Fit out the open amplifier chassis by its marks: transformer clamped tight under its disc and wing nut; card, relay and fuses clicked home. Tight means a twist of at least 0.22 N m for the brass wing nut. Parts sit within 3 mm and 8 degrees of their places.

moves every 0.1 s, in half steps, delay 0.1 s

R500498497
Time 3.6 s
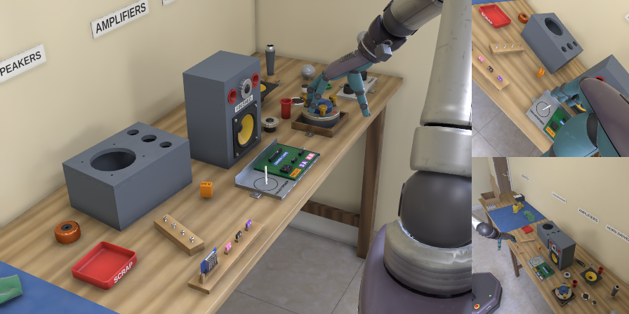C531 R546654555500600500403500526096t515488623i521606624m504606625r487607622l472604602e581558476

B501498499
B503491497
B505482494
B507473491
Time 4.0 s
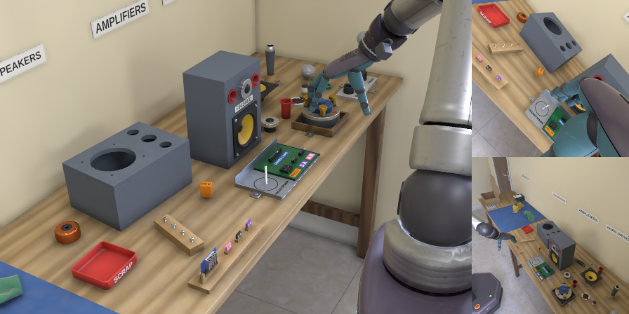C531 R547654556500600500403500526096t515488623i521606624m504606625r487607622l472604602e581558477

B510465488
B512458486
B514451484
B515446482
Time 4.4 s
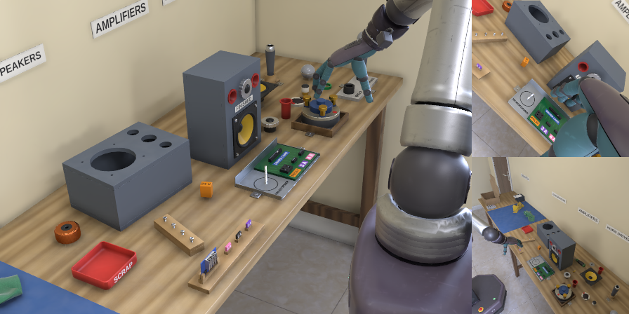C531 R552654575500600500405500530096t515488623i521606624m504606625r487607622l472604602e582558492

B516441480
B517437478
R500500500 B518434477
B518433477
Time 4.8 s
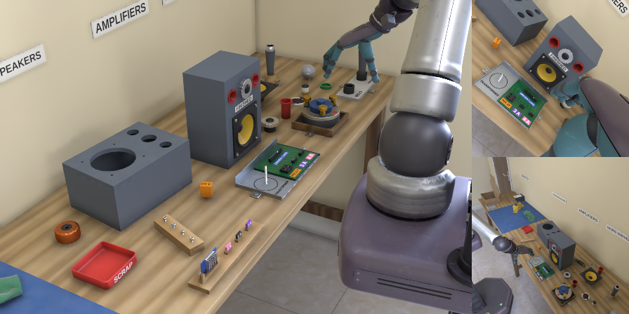C531 R563654607500600500407500537096t515488623i521606624m504606625r487607622l472604602e588558525

B518432478
B518433478
B518436478
B517439479
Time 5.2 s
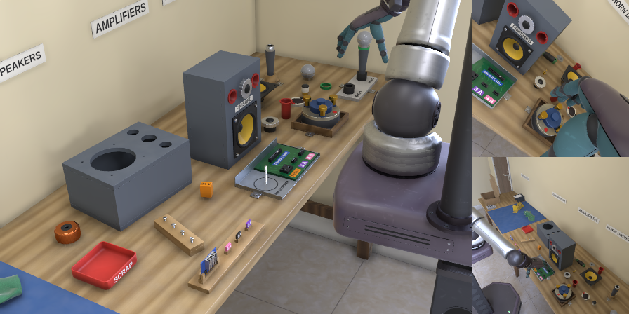C531 R574654635500600500409500542096t515488623i521606624m504606625r487607622l472604602e593558547

B516443481
B514449483
B512455484
B511462487
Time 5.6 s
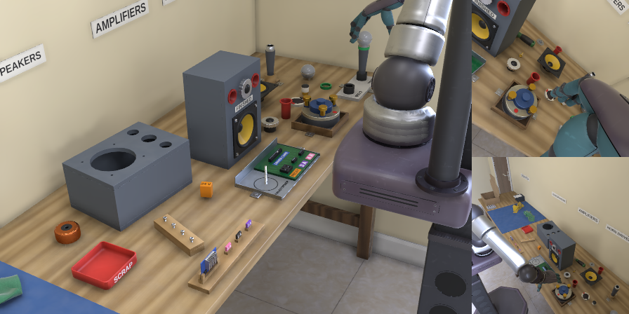C531 R586654659500600500412500547096t515488623i521606624m504606625r487607622l472604602e600558572

B509470490
B506478493
B504487495
hold
